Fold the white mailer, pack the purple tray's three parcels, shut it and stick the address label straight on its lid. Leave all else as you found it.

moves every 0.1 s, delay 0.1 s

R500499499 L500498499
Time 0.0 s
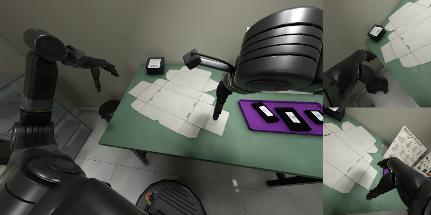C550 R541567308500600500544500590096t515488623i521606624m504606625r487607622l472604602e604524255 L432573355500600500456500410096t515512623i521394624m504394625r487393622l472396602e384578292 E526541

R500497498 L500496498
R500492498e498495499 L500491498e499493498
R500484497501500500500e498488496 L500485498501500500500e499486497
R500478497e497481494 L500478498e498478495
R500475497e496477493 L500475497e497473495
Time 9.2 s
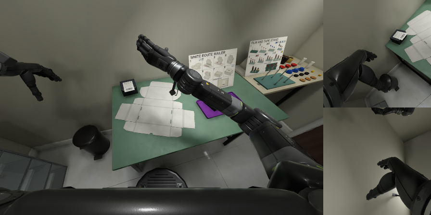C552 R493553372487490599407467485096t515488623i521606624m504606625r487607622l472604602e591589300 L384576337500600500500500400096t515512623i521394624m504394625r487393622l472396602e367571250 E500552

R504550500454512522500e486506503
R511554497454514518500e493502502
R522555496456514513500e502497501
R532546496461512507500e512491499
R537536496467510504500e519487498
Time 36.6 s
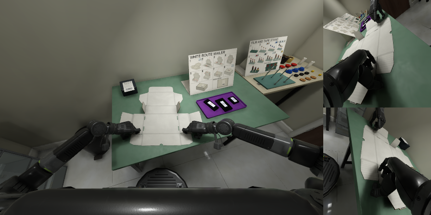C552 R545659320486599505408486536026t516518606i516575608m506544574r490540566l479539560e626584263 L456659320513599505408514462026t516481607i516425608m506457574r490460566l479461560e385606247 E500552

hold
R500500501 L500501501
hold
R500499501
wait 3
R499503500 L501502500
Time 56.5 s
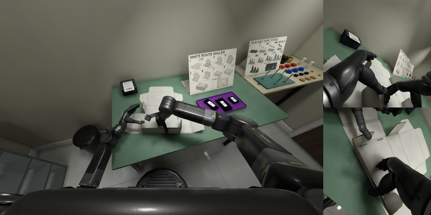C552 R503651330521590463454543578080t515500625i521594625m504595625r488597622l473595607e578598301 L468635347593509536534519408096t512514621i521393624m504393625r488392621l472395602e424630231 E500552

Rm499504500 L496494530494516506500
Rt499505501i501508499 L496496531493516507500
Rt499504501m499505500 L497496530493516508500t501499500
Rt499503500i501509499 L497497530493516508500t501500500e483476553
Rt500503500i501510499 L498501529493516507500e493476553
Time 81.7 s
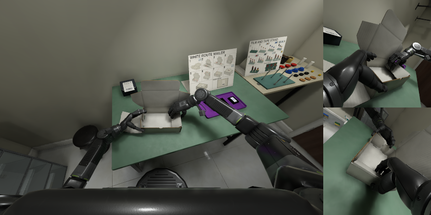C552 R526649348492600500400492499040t515520624i521573625m504576625r487572622l473574609e598597290 L474641336596526503494531405096t515511622i521393624m504393625r488392621l472394601e413626238 E500552

R500510500t500505500i500497500m500497500
Rt500506500i500496500m500497500r500498500l500498500
Rt500507499i500495500m500497500 Lr493510502
Rt501509499i500495500m500497500r500498499l500497500
Rt501510498i500494499m500497500r500498499
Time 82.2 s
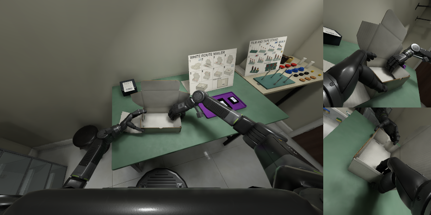C552 R526653348496600500400496499033t515523624i521571625m504572625r487570622l473571609e597598290 L474641336596526503494531405096t515511622i521393624m504393625r488392621l472394601e413626238 E500552

R503501501t501511498i500494499m500497500r500498499
R507502501t501513497i500492498m500496499l499498500
R508502501t501513497i500491498m500495499
R506501501t501512497i500489497m500493498r500498500l500498500 Lr493509503
Ri500488497r500497499l500498500 L500508499495500500500
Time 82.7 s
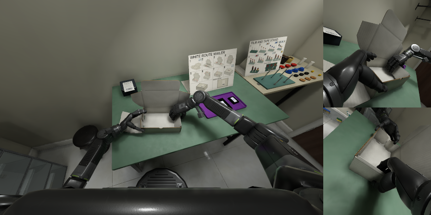C552 R528654348496600500400496499027t515529623i521570625m504571625r487569621l472568610e597598290 L474641336596526503494531405096t516511622i521393624m504393625r488392621l472394601e413626238 E500552

Rt501511498i499487497m501492498r500496499
Rt502512497i499486496
Rt502513497i499485496m500491497
Rt502514496i500485496m500491497r501496499l500499500
Rt502515496i500484496m500490497
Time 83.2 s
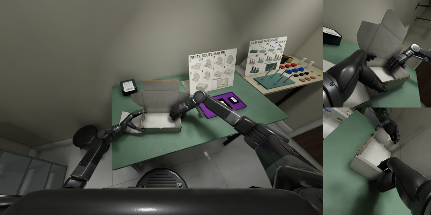C552 R528654348496600500400496499024t515530623i521569625m504570625r487568621l472566610e598598290 L474641336596527503494531405096t516511623i521393624m504393625r488391621l472394601e413626238 E500552

Rt502516495l500499500 Lr493511504
Rt502518494i499483495r500496499l500499500
Rt502519494i499483495m500490497l500498500
Lr493511503
Rt503520493i499482494m501489496 Lt498498500
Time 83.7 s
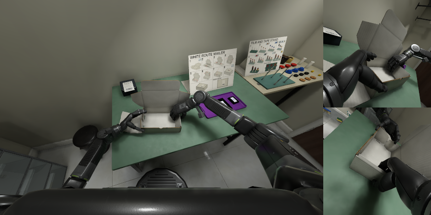C552 R528654348496600500400496499020t515532623i521567625m504567625r488567621l472564609e598598290 L474641336596527503494531405096t516511622i521393624m504393625r488391621l472394601e413626238 E500552

Rt503522493i499481494r500496499l500499500 L500503500
R501501501t503523492m501488496 L500492500r493511503
R501502501t503524491i500480493m500488495l500498500 L500481499t499498501e482492501
R501503501 L500473500t500500501i500501501r497507501l500501501e479490502
R500504500t503525490i500479492m500488495r500497500l500498500 L500474500t501500501i500503501m500501500r504494498l501500500e482491503
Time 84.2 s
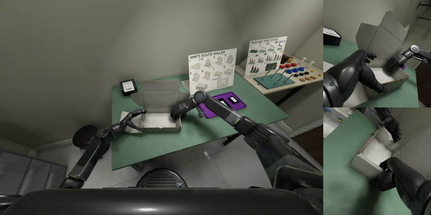C552 R528654348496600500400496499015t516535623i520564625m504564625r488564620l472563610e598598289 L474638336596527502494529404096t514510623i521393624m504393625r482400624l470394601e409625237 E500552

L500485500t501504500i500499500m499500500r503493498l502500500e491495502
Lm499500500r503492498e497498501
Rr500496499 Lm500499500r502496499
hold
Lm501500500
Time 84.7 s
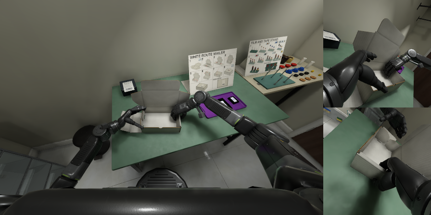C552 R529655348496600500400496499012t516536622i522562625m504562625r487562621l472561610e598598289 L474631336596527502494527404096t515513622i521394624m503393625r486393622l472395602e404622238 E500552

hold
hold
L500499500
hold
hold
hold
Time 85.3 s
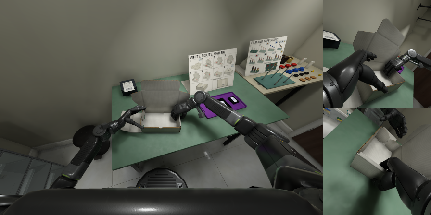C552 R529655348496600500400496499011t516536622i522562625m504562624r487562621l472561610e598598289 L474631336596526502494527404096t515513622i521394624m504392625r487392621l472395602e404622238 E500552

L508499498499498508500t500492502i500505501m500504501r500505500l500504502
L516497496499496515500m500505501r500506500
L518495496499496515500t500492502i500505501
L514495496500497512500i500500499m500505500r500505500l500499500
L512496496500497510500m500504500r500505500
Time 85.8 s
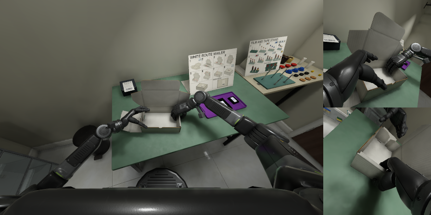C552 R529655348496600500400496499010t516536622i522562625m504562624r487561621l473561610e598598289 L480631335590542506494525403090t515505624i521404627m504397626r487398621l472399604e395616242 E500552

Rt502522491i498481492r501497500 L515495495500497511500i500496498m500504500r500506500e504503502
L519495495499496514500i500496498m500505500r500505500l500501501
L521495497499495518500t500500499i500496498r500506500
Rr500496499 L521496497499494520500t500505499i500491498m500504500r500506500l500503502
L521496497500494520500m500505500r500506500l500504502
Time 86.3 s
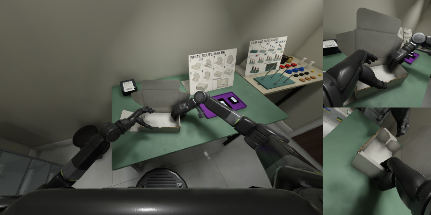C552 R529655348496600500400496499009t516537622i520561625m504561624r488561621l473561610e598598289 L488630332577563510494523403084t515504625i521405627m504404625r487407621l472399604e401620242 E500552

L522496496500494519500r500506500l500504502
L522496496499494519500m500505500r500505500
L523495496499494519500m500505500r500505500l500502501
L523495496499495520500m500505500r500505500l500503501
Rt502520492m501490495 L524496495499495520500m500505500r500505500l500504502e533503529
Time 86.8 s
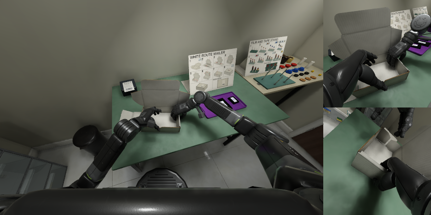C552 R528655348496600500400496499009t516537622i520561625m504561624r488560621l473561610e597598289 L498628330551584516498520402088t515508624i521398625m504412625r487416621l472404606e423629246 E500552

L523496495499495519500m500505500r500505500e526498536
L523497496499495519500m499505500r500505500l501505502e528495537
L523498496499495520500m499505500r500505500l501508501e536495532
L526499497499495519500m500505500r500505500e543493526
L530501497499495518500m500505500r500505500l500505500e543491526
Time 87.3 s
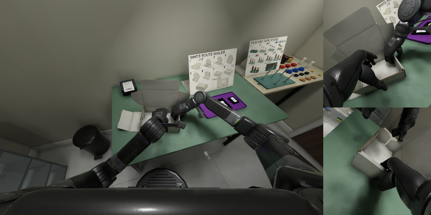C552 R528655348496600500400496499009t516537622i520561625m504561624r488560621l473561610e597598289 L509628328519596518500519402085t515508624i521398625m504419626r487424621l473413609e439629261 E500552

L535506500499496514500m500505500r500505500l500505500e535486530
L536511503499497510500m500505500r500505500l500506500e525483532
L532515506m500505500r500505500l500505500e516483530
L524513506m500505500r500505500l500505500e508487523
Rt501520493i500479492m500489495r501496499l500499500 L512508504m500506500r500505500l500505500
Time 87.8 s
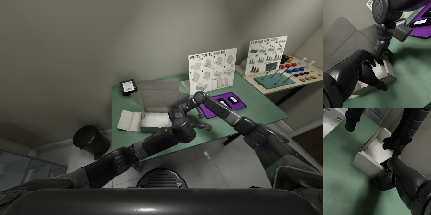C552 R529655348496600500400496499006t516539621i520560624m505560623r488559621l473561610e597598289 L525632329500598518503518402080t515508624i517399625m504427626r487431621l473421609e455622276 E500552

Lm500506500r500505500l500505500
L501505501498502500500m500506500r500505500l500505500
Lm500506500r500505500l500505500
Lm500506500r500505500l500505500
Lm500506500r500505500l500505500
